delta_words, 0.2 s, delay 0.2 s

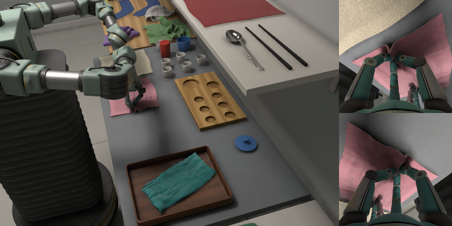R -217 881 1109, 0 100 1, -97 0 -26, 6, tips 0 -6 144, 11 9 147, -10 10 147. L -257 881 1266, 1 100 0, 97 -1 26, 8, tips 0 8 145, 10 -10 147, -9 -11 147. Base. Camera 899, -4 65 76, 100 6 0

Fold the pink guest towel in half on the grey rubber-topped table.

R left 3 up 3 near 1 tipaway 0 close 2t500514491i500496500m500496500 L left 3 up 4 tipaway 0 close 3t500485491i500504500m498505500 B500500500
